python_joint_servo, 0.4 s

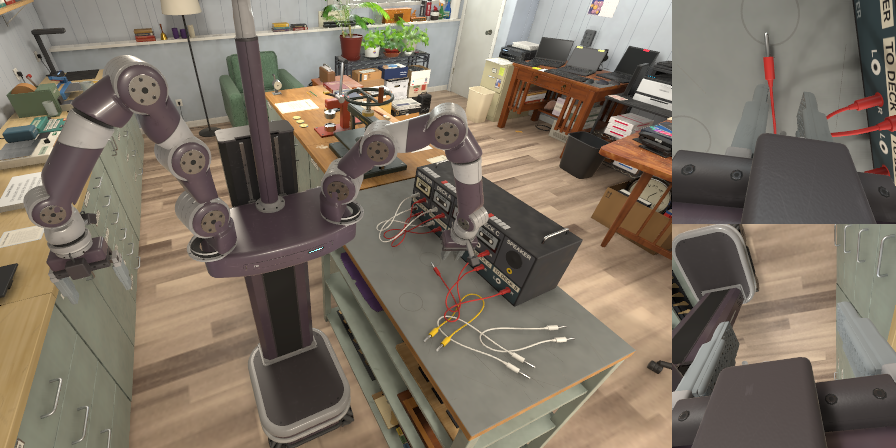R joints 70 2 2 133 0 44 -70, 150 -435 303, 0 0 -100, 0 -100 0, 94. L joints 53 38 18 106 -43 29 143, 209 510 109, -31 13 -94, 39 92 0, 30. Torso joints 821. Base. Camera 831 -154 889, -73 30 -62, 39 92 0
right.servo_j([1.223, 0.037, 0.030, 2.316, 0.000, 0.760, -1.223])
right.gripper.move(0.094)
left.servo_j([0.930, 0.664, 0.320, 1.853, -0.747, 0.506, 2.503])
left.gripper.move(0.030)
torso.move(0.821)
base.move(0.000, 0.000, 0.000)

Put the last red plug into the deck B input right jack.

right.servo_j([1.224, 0.029, 0.049, 2.306, 0.000, 0.758, -1.224])
left.servo_j([0.955, 0.803, 0.271, 1.827, -0.661, 0.479, 2.655])
